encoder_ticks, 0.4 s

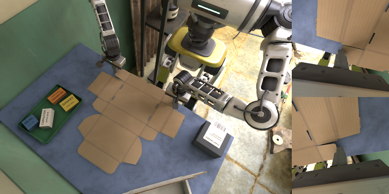R joints 5 77 -47 126 51 -70 51, 250 -329 28, 0 -5 -100, -1 -100 5, 0. L joints 68 16 -116 113 58 -74 107, 252 33 15, 0 4 -100, -1 -100 -4, 0. Torso joints 465. Base. Camera 648 59 802, -39 -19 -90, -50 87 3
2110,2922,1514,3482,2625,1257,2633,0,2826,2232,733,3336,2702,1207,3263,0,465,0,0,2048

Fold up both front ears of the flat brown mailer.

2157,2882,1532,3564,2642,1142,2688,0,2820,2230,730,3325,2700,1216,3259,0,465,0,0,2048
